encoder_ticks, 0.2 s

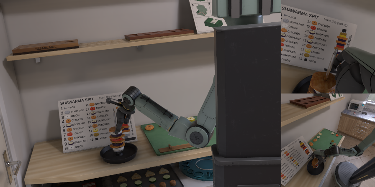R joints -70 18 104 -26 -87 64, 360 557 1036, -1 36 -93, 100 10 3, 42, tips 19 14 144, 19 98 145, 8 53 87, -13 48 77. Torso joints 748. Base. Camera -1034 226 1617, 95 13 -28, 11 -99 -9
1252,2257,3233,1752,1059,2780,42,19,14,144,19,98,145,8,53,87,-13,48,77,748,0,0,2048

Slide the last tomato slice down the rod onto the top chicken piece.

1284,2218,3302,1779,1034,2745,43,19,14,142,19,98,145,8,52,89,-13,48,79,748,0,0,2048
